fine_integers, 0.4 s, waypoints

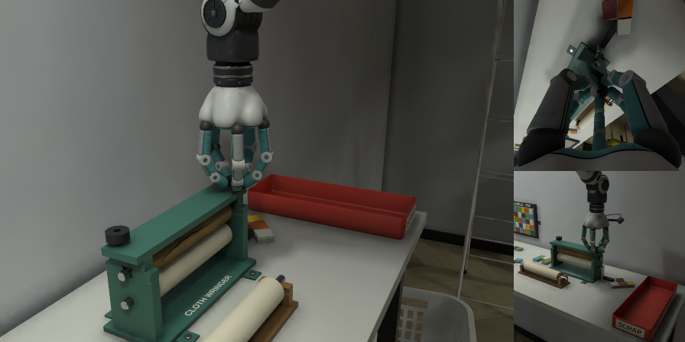R 679 -115 153, 0 0 -100, -94 34 0, 23, tips 0 -19 146, 18 -6 146, 12 16 146, -11 16 146, -19 -6 146. Camera 327 531 409, 41 -85 -32, -90 -44 0
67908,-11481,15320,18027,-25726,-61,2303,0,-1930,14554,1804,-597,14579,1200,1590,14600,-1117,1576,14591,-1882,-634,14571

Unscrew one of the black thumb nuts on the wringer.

67944,-11504,15644,17853,-25823,66,2262,0,-2034,14576,1916,-591,14588,1197,1745,14636,-1137,1719,14612,-2010,-606,14590
